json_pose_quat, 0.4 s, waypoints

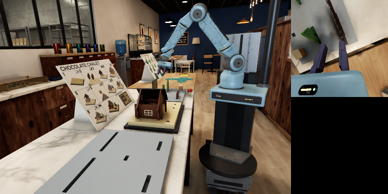R 315 -437 960, 59 -3 -80, 12 -99 12, 29. Base. Camera 1379 256 1132, -76 -59 -27, -60 80 -5
{"arm": {"position": [0.315, -0.437, 0.960], "rotation": [0.040, 0.947, 0.076, 0.310], "gripper": 0.029}, "base": [0.000, 0.000, 0.000]}

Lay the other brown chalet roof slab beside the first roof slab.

{"arm": {"position": [0.294, -0.473, 0.933], "rotation": [-0.040, 0.927, 0.152, 0.339]}}
